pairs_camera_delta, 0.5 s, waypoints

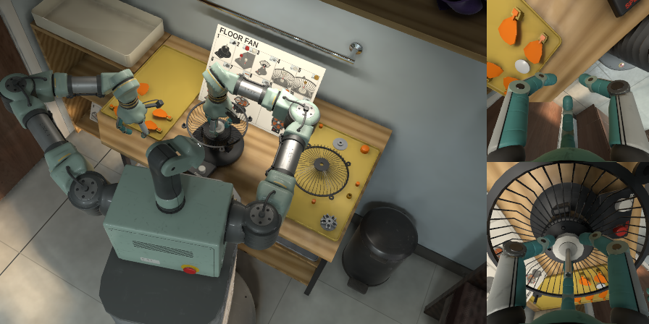R -89 -123 1586, -5 54 84, -97 16 -16, 47, tips 0 -31 147, 28 12 146, -28 17 147. L -355 -110 1563, -1 50 87, 69 63 -35, 41, tips 0 28 147, 25 -14 146, -24 -14 146. Base. Camera 2167, 5 -54 -84

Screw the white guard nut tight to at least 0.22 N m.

R: position x=+13 y=-28 z=-49 rotation rx=+0.0 ry=-1.7 rz=-2.7 grip=-6 thumb thumb_x=+0 thumb_y=+9 thumb_z=+0 index index_x=+1 index_y=+5 index_z=+0 middle middle_x=+7 middle_y=-6 middle_z=+0 | L: position x=-20 y=-102 z=+96 rotation rx=+6.0 ry=-24.5 rz=-58.6 grip=-1 thumb thumb_x=+0 thumb_y=+0 thumb_z=+0 index index_x=+0 index_y=+0 index_z=+0 middle middle_x=+0 middle_y=+0 middle_z=+0 | base forward=+0 left=+0 turn_left=+0.0
